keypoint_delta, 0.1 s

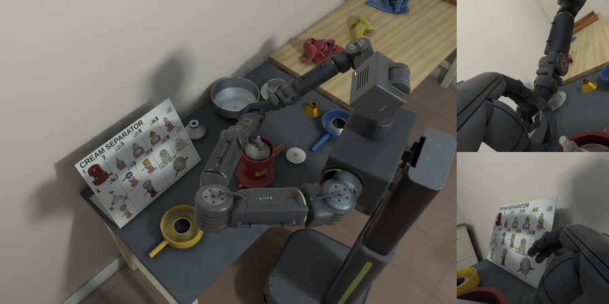R 78 1139 989, -41 50 -76, -91 -27 31, 55, tips 13 5 104, 20 73 105, 5 73 105, -9 34 56, -18 33 50. L 96 1057 896, 24 91 35, -26 41 -87, 54, tips 12 -6 105, 20 -73 106, 6 -73 106, -9 -34 55, -18 -33 50. Base. Camera 2117, 0 80 60, 100 0 0

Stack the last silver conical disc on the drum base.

R477503501520533523509524507t500500500i500501500m500500500r500500499l500500500 L469519498540492501517483511t500500500i500499500m500500500r500500499l500500500 B500500500
